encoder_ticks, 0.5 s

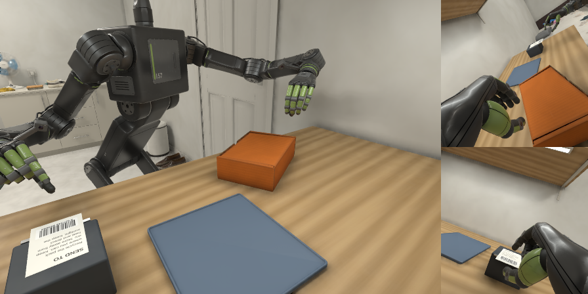R joints -46 7 70 117 122 -45 -57, 203 -527 122, 78 5 -62, 60 -33 73, 22, tips 15 21 124, 15 72 126, 6 44 75, -10 41 66, -22 39 60. L joints 70 25 -58 63 115 -75 -61, 548 37 163, -8 -36 -93, 1 93 -36, 26, tips 15 -26 125, 21 -67 126, 4 -68 125, -12 -68 122, -27 -70 109. Torso joints 373. Base. Camera 690 -730 349, -43 82 -38, 89 45 -3
1521,2128,2847,3374,3436,1539,1397,22,15,21,124,15,72,126,6,44,75,-10,41,66,-22,39,60,2840,2330,1390,2769,3358,1200,1349,26,15,-26,125,21,-67,126,4,-68,125,-12,-68,122,-27,-70,109,373,0,0,2048

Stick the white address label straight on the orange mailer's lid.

1696,2108,2823,3214,3500,1431,1157,22,15,21,124,15,72,126,6,43,75,-10,41,66,-22,39,60,2840,2330,1390,2769,3358,1200,1350,26,15,-26,125,21,-67,126,4,-68,125,-12,-68,122,-27,-70,109,373,0,0,2048
